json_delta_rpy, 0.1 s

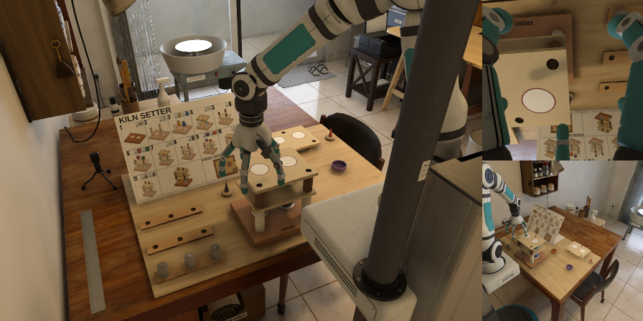R 386 232 253, -1 -1 -100, 84 54 -1, 147, tips 0 -84 146, 75 -24 147, 48 66 147, -46 63 147, -77 -25 147. Base. Camera -374 554 860, 77 -29 -57, -38 -93 -4

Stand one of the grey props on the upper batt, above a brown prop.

{"arm": {"position": {"x": -2.9, "y": 9.7, "z": -1.3}, "grip": 0.84, "thumb": {"thumb_x": 0.0, "thumb_y": 3.0, "thumb_z": -0.2}, "index": {"index_x": -3.0, "index_y": 1.0, "index_z": -0.2}, "middle": {"middle_x": -2.7, "middle_y": -3.1, "middle_z": -0.1}, "ring": {"ring_x": 1.9, "ring_y": -2.7, "ring_z": -0.1}, "little": {"little_x": 3.9, "little_y": 1.0, "little_z": -0.1}}}
